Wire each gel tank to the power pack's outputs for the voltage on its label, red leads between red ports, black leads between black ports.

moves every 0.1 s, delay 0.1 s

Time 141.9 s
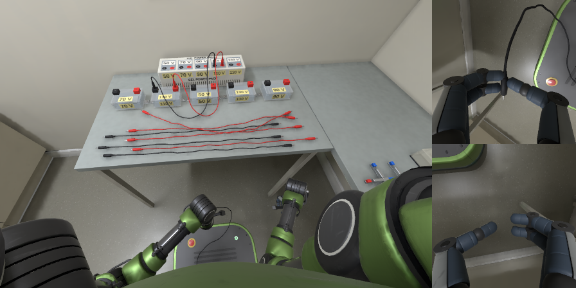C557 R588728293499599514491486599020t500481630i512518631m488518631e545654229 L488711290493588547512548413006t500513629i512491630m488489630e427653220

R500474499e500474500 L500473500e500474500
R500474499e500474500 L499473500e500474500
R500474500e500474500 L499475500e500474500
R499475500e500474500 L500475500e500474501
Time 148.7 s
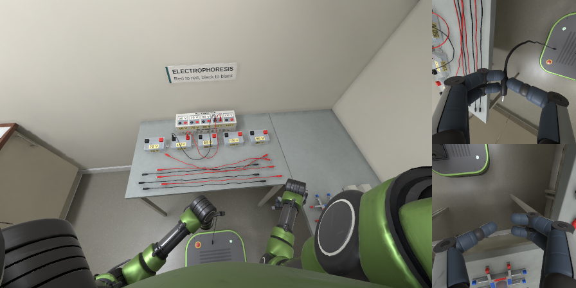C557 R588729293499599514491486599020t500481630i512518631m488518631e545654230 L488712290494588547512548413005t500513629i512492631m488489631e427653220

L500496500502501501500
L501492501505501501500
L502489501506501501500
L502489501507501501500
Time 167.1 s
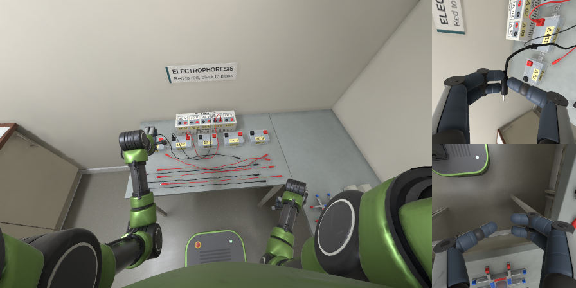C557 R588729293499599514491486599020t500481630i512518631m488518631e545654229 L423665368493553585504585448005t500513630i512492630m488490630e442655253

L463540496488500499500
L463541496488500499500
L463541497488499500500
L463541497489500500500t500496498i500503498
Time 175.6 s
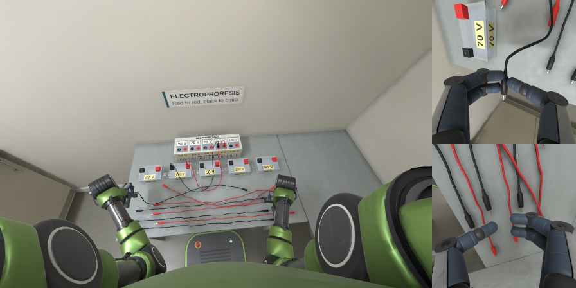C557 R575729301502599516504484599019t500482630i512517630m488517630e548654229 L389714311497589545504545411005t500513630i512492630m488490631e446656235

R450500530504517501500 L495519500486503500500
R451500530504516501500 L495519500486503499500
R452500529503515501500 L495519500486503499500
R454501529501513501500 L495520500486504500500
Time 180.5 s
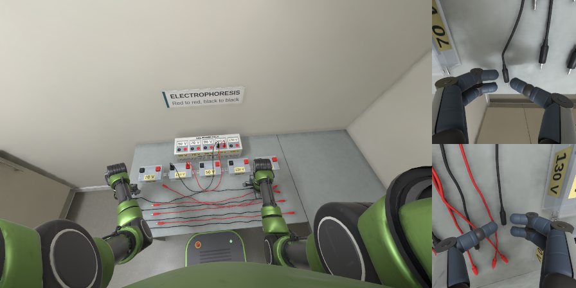C557 R556733325498598521488479597018t500482630i512517630m488517630e555656246 L384733310500600506494506400017t500518629i512483630m488483631e432654255

hold
hold
hold
R500505501497500499500t500502499i500499500m500499500 L499505499499496500500t500499500i500501500m500501499
R500510502493500499500t500504498i500498499m500498499 L498511499499492499500t500497498i500502499m500503498
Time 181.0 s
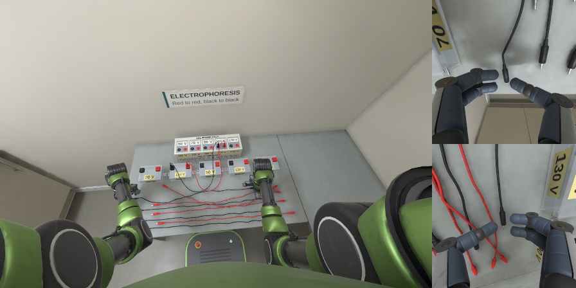C557 R556733325498598520488479597018t500482630i512517630m488517630e555656246 L384733310500600506494506400017t500518629i512483630m488483631e432653255

R500514503491500499500t500501499i500499500m500499500 L498514499499490499500t500499500i500501500m500501500
R500514503491500499500t500503499i500498499m500498499 L498514499499491500500t500498499i500502499m500502499
R500512501492500499500t500500501i500500501m500500501 L499512499499492500500t500497499i500503499m500503499
R500509500493500499500t500502500i500498500m500499500 L500510499499493500500t500500501i500501500m500501500
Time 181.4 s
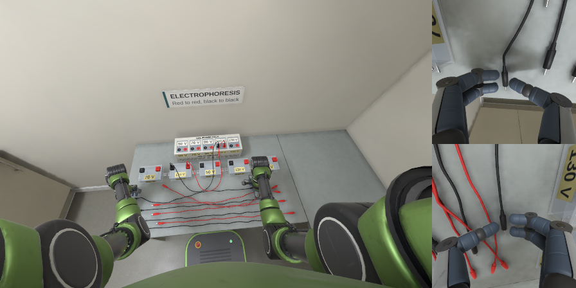C557 R556737326499599511488489599014t500484628i512516630m488515630e555656253 L384737310500600505505505400014t500516628i512485630m488485630e430653258

R501508500494500499500t500499501i500501501m500501501 L500509499499494500500t500498500i500501500m500501500
R501508500494499499500i500499500m500499500 L501509499499494500500t500502501i500499501m500499501
R500508503 L500508499499494500500t500501501
R499507504 L501508499499494500500
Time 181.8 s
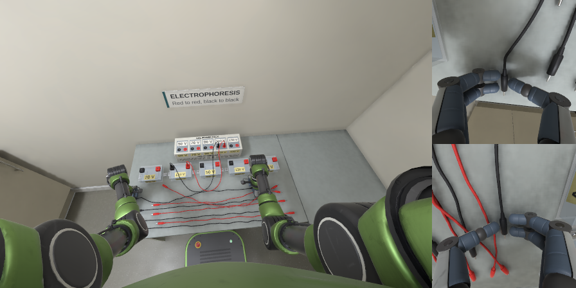C557 R556740326500600503487497599014t500484629i512515631m488515631e555655259 L383741310500600503512503401012t500515629i512486630m488486630e428652261

R499508504 L500508499499494500500
R500509502 L500508500499495500500
R500508500
R500507501t500502502i500496500m500496500 Lt500499502i500504500m500504500
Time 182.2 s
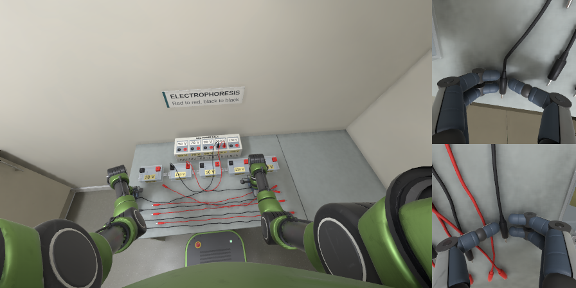C557 R556743328500600502487498599012t500485627i512515630m488514630e554655264 L383743311499600502519502402012t500514627i512486630m488486630e426651264

Rt500502502m500495500 Lt500498502
Ri500496500 L501506501i500504501m500504501
Rt500496503i500496501m500501501 Lt500503503i500501501m500499501
Rt500498502i500501500m500500501 Lt500501501m500501500
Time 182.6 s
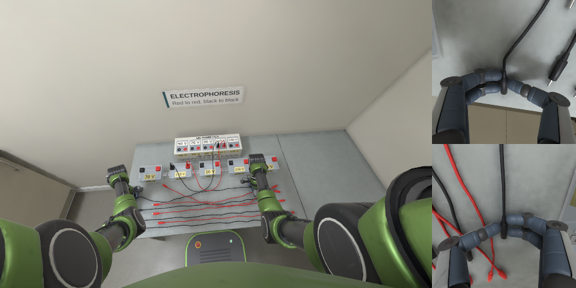C557 R556743328500600502487498599007t500487627i512512630m488511630e555655265 L383743311499600502519502402007t500513627i512489630m488488630e425650265

Rt500500501i500499500m500499500 Lt500499500i500501499m500501499
Rt500502500i500499499m500497499 Lt500498500i500502499m500502499
Ri500498499
R500505500
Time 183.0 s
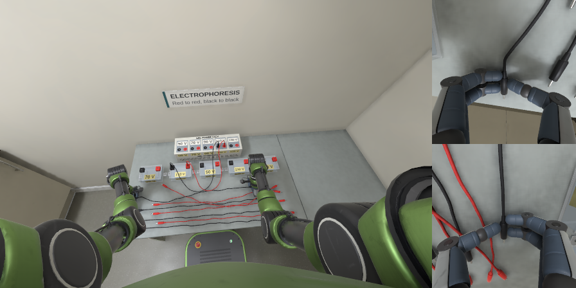C557 R556743328500600502487498599007t500487626i512511629m488511629e555655265 L383743311499600502519502402007t500513626i512489629m488489629e426650265

R500501499502500501500 L501500499
R500495499504500501500t500502501 L501495499
R500491499505500501500 L501490499
R501486498506500501500 L501486499t500498500m500503499
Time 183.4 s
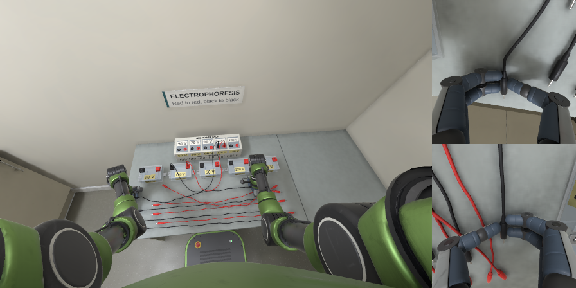C557 R556742328499600505487495599007t500487627i512511629m488511630e555655262 L383742310500600501519502402007t500513628i512489630m488489630e426650263

R501485497506500501500t500503499m500497499 L501485498501500500500t500497499
R501486497506500501500i500498500 L501486498t500498500m500501500
R501491498 L501491498m500501500
R501495499 Lt500498499i500502500
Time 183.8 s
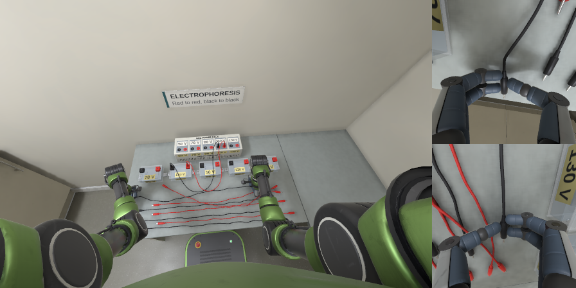C557 R556737327498599511487489598006t500487628i512511630m488511630e555656256 L383737310500600502519502402007t500513628i512489630m488489630e428652261

Rt500504498i500497499
hold
R500500500
L501499499
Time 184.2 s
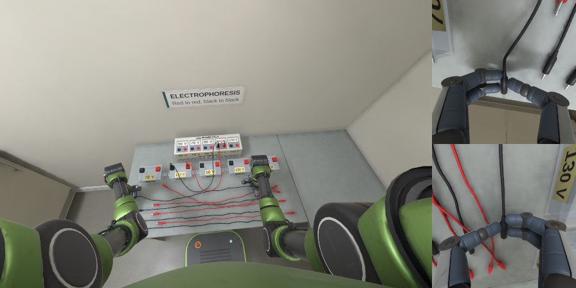C557 R556737327498599512487488598006t500488628i512510630m488511630e555656254 L383737310500600502519502402007t500513628i512489631m488489630e428652260

R500496492502501500500 L501496493502501500500
R501491480505502501500 L502490483506503501500
R501483468509503501500 L504483473509505501500
R501477461511503501500 L507476466511507502500
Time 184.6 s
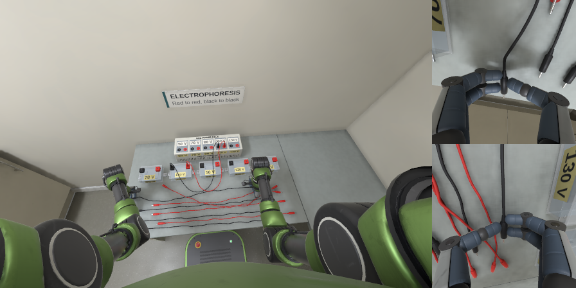C557 R556735324498599515488485598006t500488628i512510630m488511630e555656250 L384735307500600506517506402007t500513628i512489631m488489630e430653257

R500474464511503502500 L510474467511506501500
R500475474509502503500 L513476474510504501500t500497498m500503499
R498476489508503505500 L520480485511501499500t500496498i500503498
R496475502508504508500 L528481495513498498500t500497499i500503499
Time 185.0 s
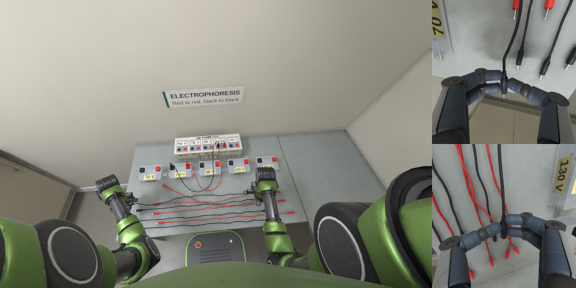C557 R556727314497596527492473596006t500488628i512510630m488511630e555655233 L387727299499598519511519402006t500513628i512489631m488489630e440656243

R493473512509506511500 L539480503516496495500i500502499m500502500
R492471518510507514500 L547478509518494492500
R491472522510507516500 L554479516519492489500t500497498
R491476525509507518500 L556482523518491487500i500503499m500503499
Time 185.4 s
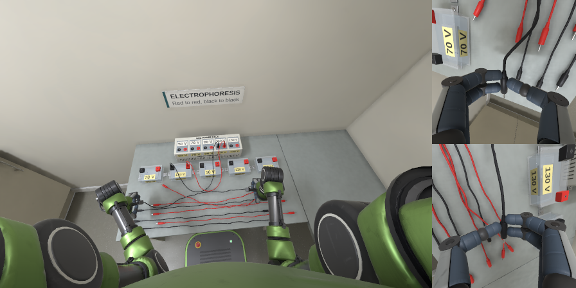C557 R553717318487592537503463593006t500488628i512510630m488511630e554654227 L400720300503593536518535408006t500512628i512489631m488489631e450656231

R491480529508507519500 L558486529516491485500t500496497m500503498
R490484532508508519500 L558490534515491484500
R490487534508508519500 L558493536514491484500t500496498i500504498m500504498
R489488534508508519500 L558493537515491484500
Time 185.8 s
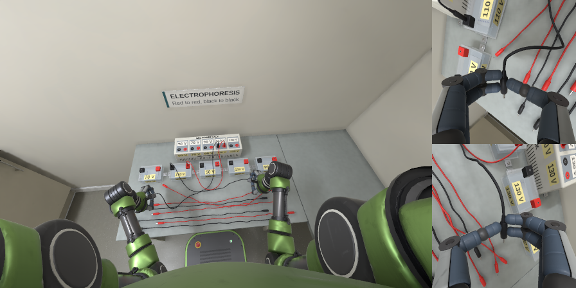C557 R549710329472583548520456588006t500488628i512510630m488511630e552655232 L419715310513583554534547419006t500512627i512489631m488489631e454655224

R489487533509508519500 L558493535515491484500
R489486533509508519500 L557493534516490483500
R489487533509508519500 L556494531515490482500
R489487534509508519500 L554494529515490482500
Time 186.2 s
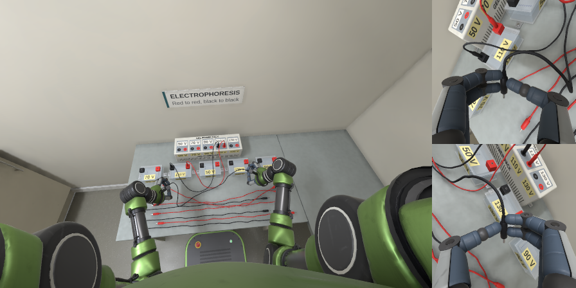C557 R545706340460570559538454581006t500488628i512510630m488511630e552656238 L439713323520570569551552432006t500512628i512489631m488489631e453654218

R488488533509508519500 L552494526515490482500
R489487532509508519500 L549492522515491482500
R489487531508508519500 L545491518515491482500
R489487531508508519500 L542489515515492481500
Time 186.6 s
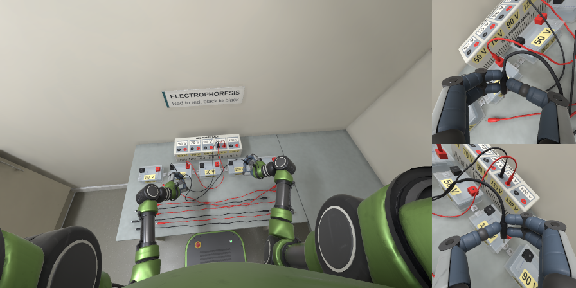C557 R541702352452554569555457572006t500488628i512510630m488511630e554656243 L457710332524553582569550448005t500512628i512489631m488489631e451653214

R488487531508509518500 L540488513515492481500
R487487531508509518500 L539488511515492481500
R487487532508509518500 L538487511514492481500
R487487532508509519500 L537485511514491481500
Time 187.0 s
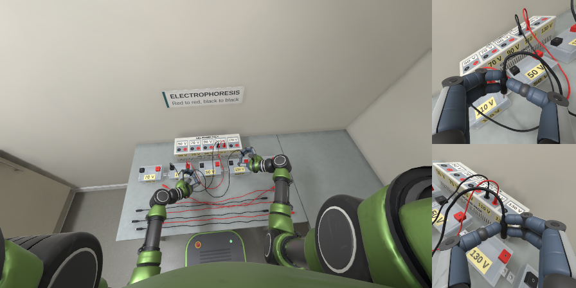C557 R537697364450536578570464562006t500488628i512510630m488511630e555656248 L470705337524533591583541463005t500512628i512489631m488489631e447653211

R486487533508509519500 L536483511513491481500
R485488533509509520500 L536481511513491481500
R481490535509509520500 L536479512512491482500
R478494537509510520500 L537476513511492482500
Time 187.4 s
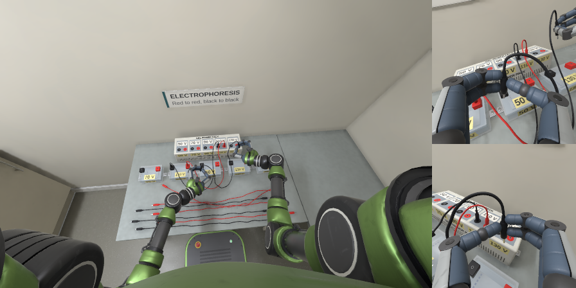C557 R532692376452517586583476551006t500488628i512510630m488511630e556656254 L483698341519513597594526478005t500512628i512489631m488489631e441653212

R478501534508509517500 L533478512509493484500
R483510526505508512500t500505497i500498500m500497499 L524483508506495488500
R489513515503505507500t500503499i500497499m500496499 L515490504503497492500
hold
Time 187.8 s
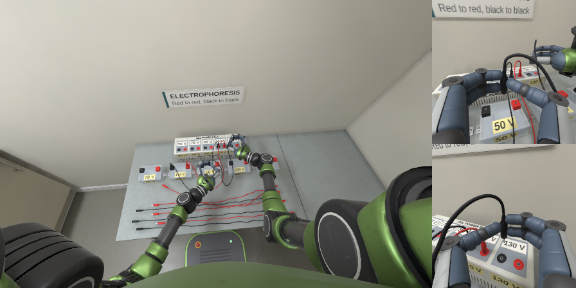C557 R526693387460502591591489540005t500488628i512511631m488511631e557655263 L493692345512501599599511488005t500512628i512489631m488489631e437654219

R498503500
L500499499
hold
hold
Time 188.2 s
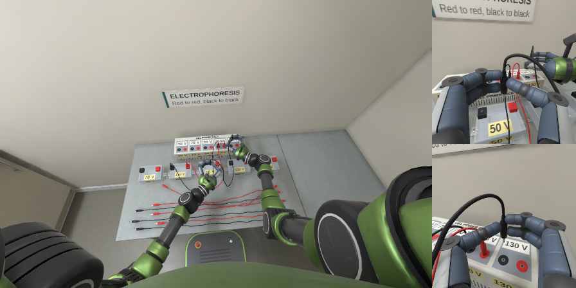C557 R525695388461500592592490539006t500488628i512510631m488511631e556654266 L494691346512500599599509488005t500512628i512489631m488489631e437654220

hold
hold
hold
R499499499
R499499499
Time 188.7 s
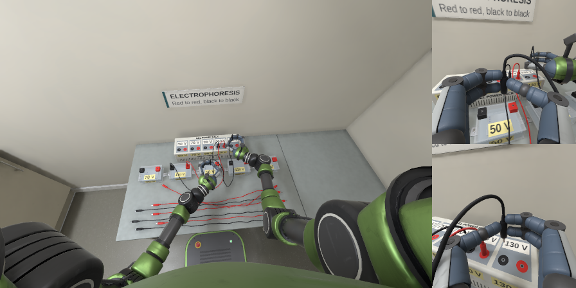C557 R525695388461500592591490539006t500488628i512510631m488511631e556654266 L494691346512500599599509488005t500512628i512489631m488489631e437655220

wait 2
L500500499
R500504499e500505501 L500504499e500505500
R500512499e500513501 L500512499e500513500
R500520499e500521501 L500520499e500521500
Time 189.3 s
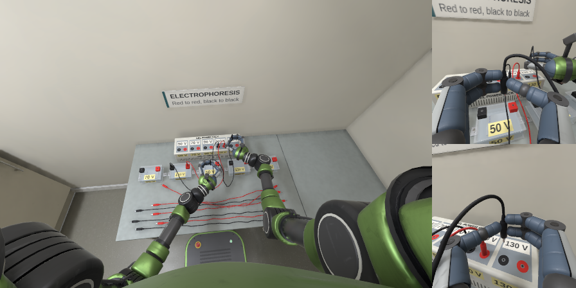C557 R525695388461500592591490539006t500488628i512510631m488511631e556654266 L494691346512500599599509488005t500512628i512489631m488489631e437654220

R500523499e500525501 L500523499e500525500
R500519499e500521500 L500519499e500521500
L500511499
hold
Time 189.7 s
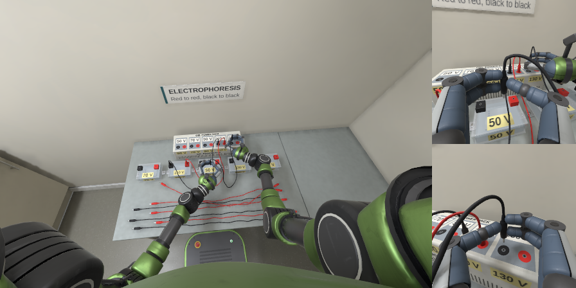C557 R525695388461500592591490539006t500488628i512510631m488511631e556654266 L494691346512500599599509488005t500512628i512489631m488489631e437654220

hold
hold
hold
hold
R500503499
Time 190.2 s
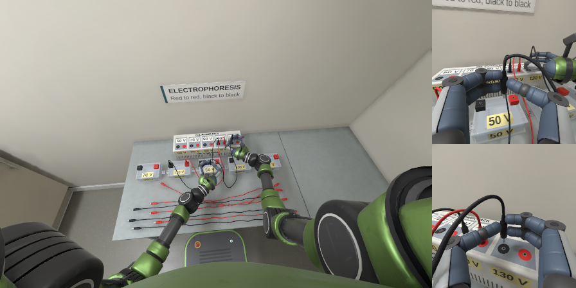C557 R525695388461500592591490539006t500488628i512510631m488511631e556654266 L494691346512500599599509488005t500512628i512489631m488489631e437655220

R500506498500500501500
R500508497
R500507497
R500506498
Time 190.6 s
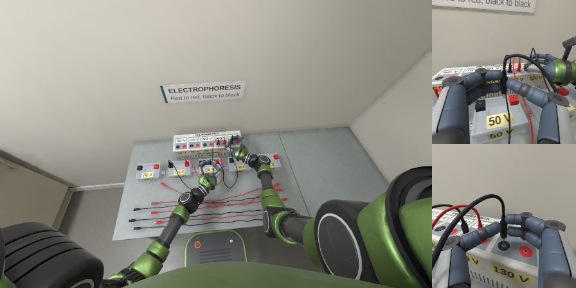C557 R525697387461500592592491539006t500488628i512510631m488511631e556654267 L494691346512500599599509488005t500512628i512489631m488489631e437655220

R500505499
R500504499
hold
hold
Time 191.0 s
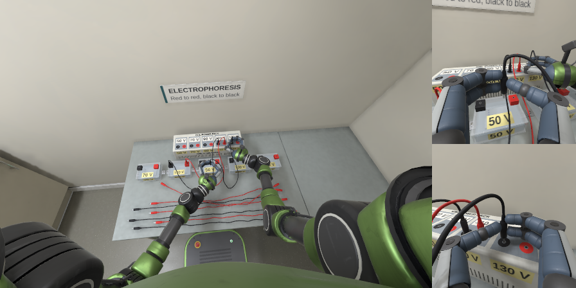C557 R525699387461500592592491539005t500488628i512510630m488511631e557654268 L494691346512500599599509488005t500512628i512489631m488489631e437655220

hold
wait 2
R500501499t500508496i500494497m500492496
R500503499t500513492i500490494m500488493
R500505499t500515489i500488492m500486491
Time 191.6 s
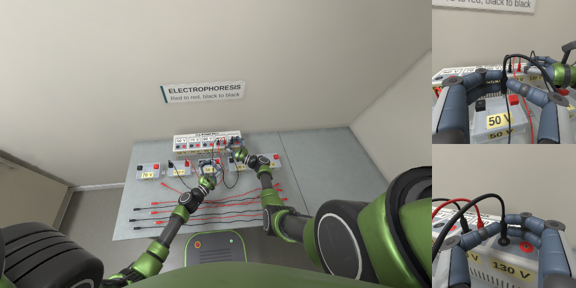C557 R525699387461500592592491539004t500488628i512509630m488510631e557654268 L494691346512500599599509488005t500512628i512489631m488489631e437655220

R500507499t500515490i500487493
R500508499
R500509499
R501511498i500487492
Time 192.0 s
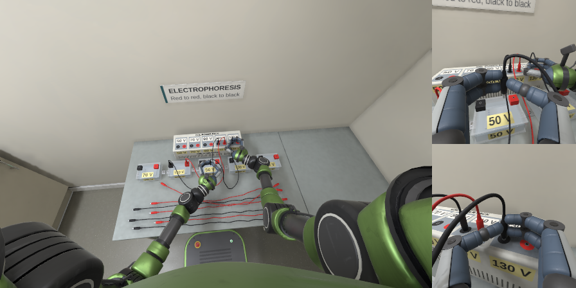C557 R525701388461499592592491539002t500491626i512510631m488510631e557653270 L494691346512500599599509488005t500512628i512489631m488489631e437655221

R501512498
Rt500510494i500489493m500488493
Rt500508496i500491494m500490494
R500508499t500505498i500493496m500492496
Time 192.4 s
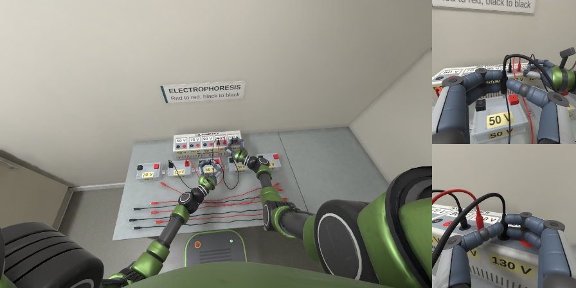C557 R525702388461499592592491539002t500491626i512510631m488510631e557653273 L494691346512500599599509488005t500512628i512489631m488489631e438655221

Rt500503500i500494497m500494497
Rt500501501i500496498m500496498
hold
R499504500t500501500
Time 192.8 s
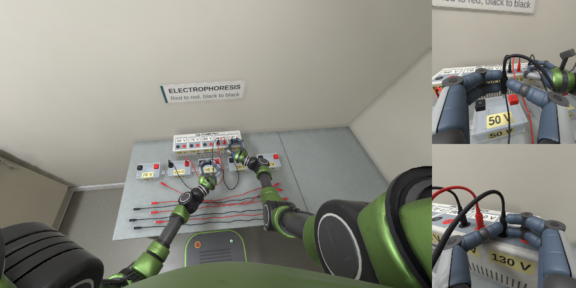C557 R525703388461500592592491539003t500490627i512511631m488510631e557653273 L494691346512500599599509488005t500512628i512489631m488489631e437655221

R499502500i500496498
R499499500
R499498500t500501500i500498499m500499499
Rt500501500i500499500m500499500
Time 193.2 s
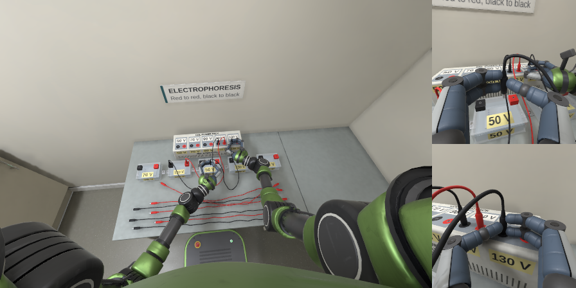C557 R525703387461500592592491539003t500489628i512511631m488510631e557653272 L494691346512500599599509488005t500512628i512489631m488489631e437655221

Rt500499500i500502500m500502500
Rt500497500i500503500m500503500
Rt500495500i500504500m500504500
Rt500495500i500504500m500505500
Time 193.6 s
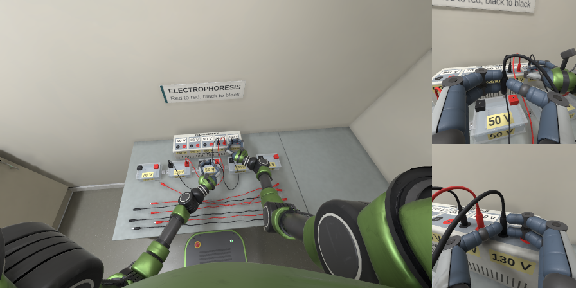C557 R525703387461500592592491539007t500488628i512513631m488511631e557653271 L494691346512500599599509488005t500512628i512489631m488489631e437655221

Rt500496500
Rt500499500i500502500
R500499499m500501500
Rt500501500
Rt500500501m500501500
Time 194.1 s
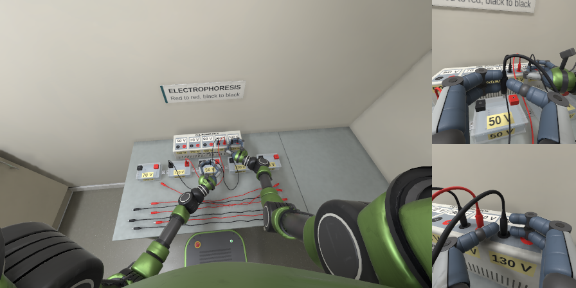C557 R525703387461500592592491539015t500484628i512516631m488516631e557653271 L494691346512500599599509488005t500512628i512489631m488489631e437655220

Rt500499501
Ri500500499
Rt500499501
Rt500499501
R501497495
R503496491
R505494486
R507491484t500498500i500502500m500502499
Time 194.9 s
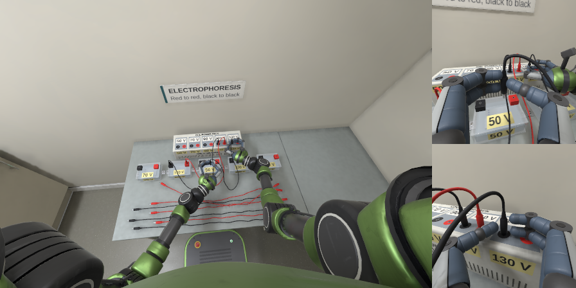C557 R525702386461500592592491539016t500483629i512516631m488516631e557653269 L494691346512500599599509488005t500512628i512489631m488489631e437655220

R506484486
R504477490t500498500m500502500
R503470493
R504466493
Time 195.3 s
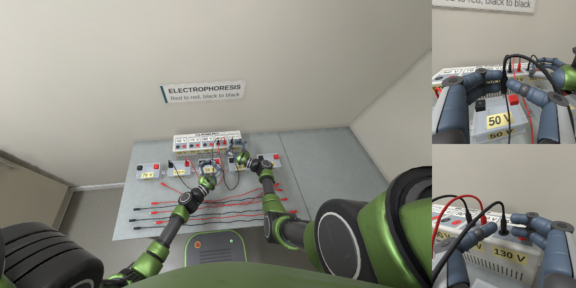C557 R527698382461500592592491539020t500481629i512518631m488518630e557655262 L494691346512500599599509488005t500512628i512489631m488489631e437655220

R510462487500498496500 L503499501
R518462479499497492500 L506500502
R528471472498495485500 L511500505500501500500
R535485467497495481500 L514500506500502500500
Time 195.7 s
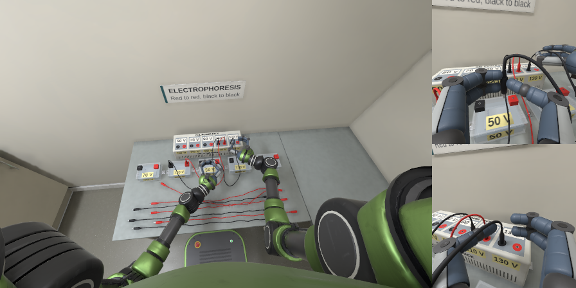C557 R530686378459502591590488541021t500481629i512518631m488518631e556656253 L495691346512500599599509488005t500512628i512489631m488489631e438655221

R538499466495494478500 L516500508
R537506466494494477500 L516500509500502500500
R536509466494493477500 L516501509500502500500
R534510466494493477500 L516501509500503500500
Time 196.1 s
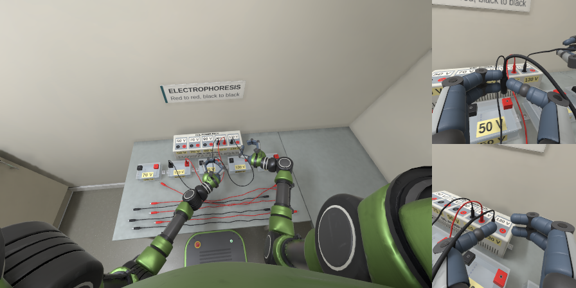C557 R542684367455517588582469548021t500480629i512518631m488518631e554656246 L500691349514500599599509486005t500512628i512489631m488489631e439655226

R533511465494493477500 L516501508
R533510465494494476500 L516500508500502500500
R533510465494494476500 L516500508500502500500
R533510465494493477500 L517500508500503500500
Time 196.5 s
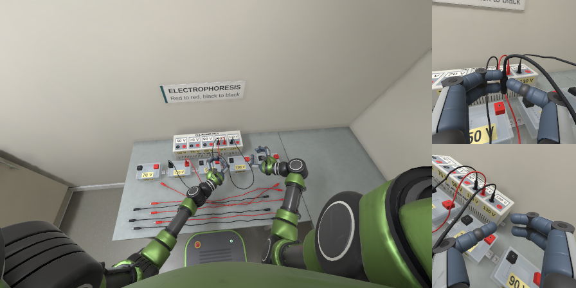C557 R554688356456535583568453556021t500480629i512518631m488518631e552656242 L505692352516500599598509484005t500512628i512489631m488489631e441656230

R532510466493493477500 L517500508
R532510466493493477500 L516501508500502500500
R532510466493493476500 L516500508500502500500
R532510465493493477500 L516500508500503500500
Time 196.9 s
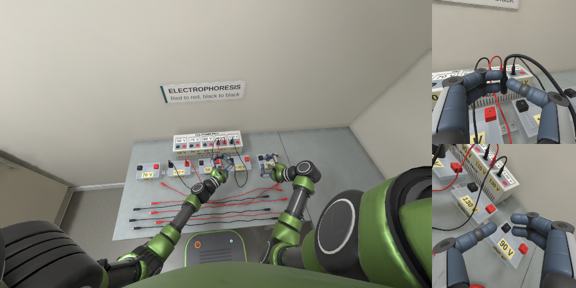C557 R565691344462552576548441565021t500480629i512518631m488518631e550656239 L511692356519500598598509481005t500512628i512489631m488489631e444656235

R532509465493493477500 L516500508
R532509465493493477500 L516500508500502500500
R532509465493493477500 L516500508499502500500
R532509466493493476500 L516500508499502500500
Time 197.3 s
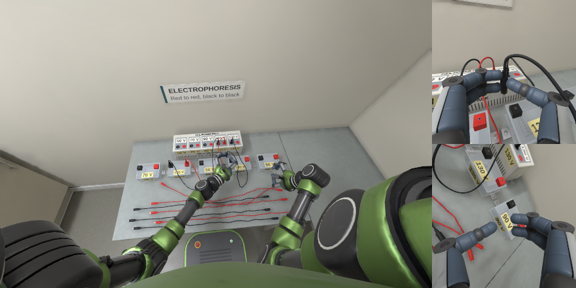C557 R577695332472567569527437573021t500480629i512518631m488518631e547655236 L517692359522500598597509478005t500512628i512489631m488489631e447656240

R532509465492493476500 L516500508500502500500
R531509466492493477500 L516502508500502500500
R526509471493494481500 L514513506500503500500
R519511479495495486500 L511525505
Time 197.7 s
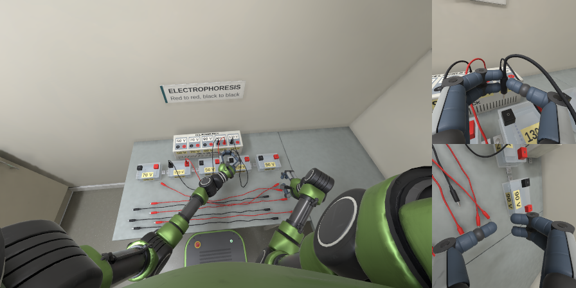C557 R588698320487578561504439579021t500480629i512518631m488518631e544655233 L522693362524500597597509476005t500512628i512489631m488489631e450656245

R511510488497497492500 L506533502
R505509494 L501531501
R501506498 L499521499
L498510499
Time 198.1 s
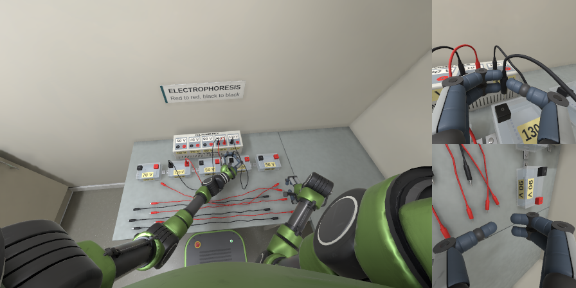C557 R594702315494582556493443582021t500480629i512518631m488518631e542654231 L525702363526500597596509474005t500512628i512489631m488489631e454655252

hold
hold
hold
hold
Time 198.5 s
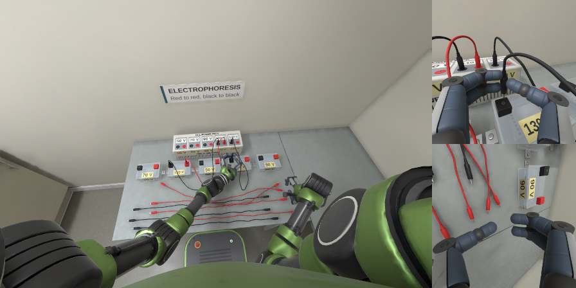C557 R594703315495582556493443582021t500480629i512518631m488518631e541654231 L525705363526501597596509474005t500512628i512489631m488489631e455654253

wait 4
L499499498
hold
hold
hold
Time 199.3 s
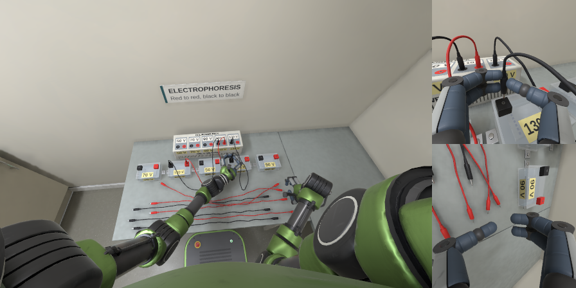C557 R594703315495582556493443582021t500480629i512518631m488518631e542654231 L525705363526501597596509474005t500512628i512489631m488489631e455654253

L499503499501499500500
L498506498
L498508498
L498508499501500500500
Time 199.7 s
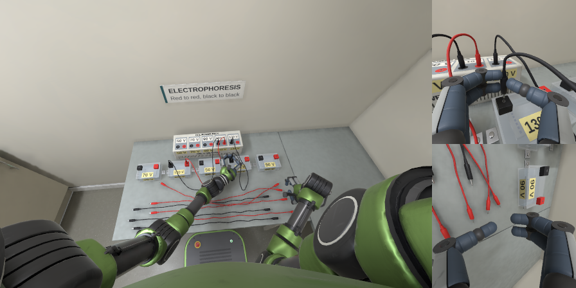C557 R594703315495582556493443582021t500480629i512518631m488518631e542654231 L525706363525500597596509475005t500512628i512489631m488489631e456654254

L499507499
L499506499
L500504499
hold
